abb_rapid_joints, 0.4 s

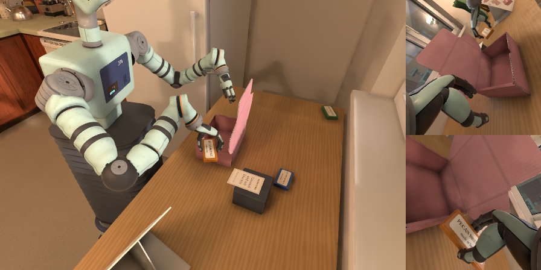R joints 59 42 -55 118 67 -111 91, 483 -92 914, 5 -17 -98, 96 29 0, 45, tips 13 9 104, 18 66 105, 4 67 105. L joints 27 32 6 111 92 -106 -1, 499 254 932, 20 0 -98, -56 82 -12, 44, tips 13 -11 104, 18 -68 105, 4 -67 105. Torso joints 246. Base. Camera 621 -710 1497, -20 75 -63, 97 24 -2
T_ROB_R: MoveAbsJ [59.0,41.5,-54.9,117.7,67.0,-110.7,90.6], vmax, fine, tool0;
T_ROB_R: g_MoveTo 44.9;
T_ROB_R: Set_thumb [12.6,9.2,104.4];
T_ROB_R: Set_index [18.0,66.4,105.2];
T_ROB_R: Set_middle [4.0,67.1,105.0];
T_ROB_L: MoveAbsJ [26.6,32.5,5.8,111.3,91.5,-106.5,-0.9], vmax, fine, tool0;
T_ROB_L: g_MoveTo 44.0;
T_ROB_L: Set_thumb [12.6,-10.9,104.3];
T_ROB_L: Set_index [17.8,-67.6,105.4];
T_ROB_L: Set_middle [3.9,-67.2,105.1];
Set_torso [246.4];
Set_base [0.0,0.0,0.0];

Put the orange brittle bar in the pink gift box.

T_ROB_R: MoveAbsJ [60.5,39.0,-55.4,112.8,65.1,-92.7,63.4], vmax, fine, tool0;
T_ROB_R: g_MoveTo 30.3;
T_ROB_R: Set_thumb [14.1,26.4,101.6];
T_ROB_R: Set_index [17.5,55.3,103.5];
T_ROB_R: Set_middle [3.2,60.7,103.4];
T_ROB_L: MoveAbsJ [26.6,32.5,5.8,111.3,91.5,-106.5,-1.0], vmax, fine, tool0;
T_ROB_L: g_MoveTo 43.9;
T_ROB_L: Set_thumb [12.6,-10.7,104.3];
T_ROB_L: Set_index [17.8,-68.0,105.4];
T_ROB_L: Set_middle [3.9,-66.5,105.0];
Set_base [-0.1,0.1,0.0];
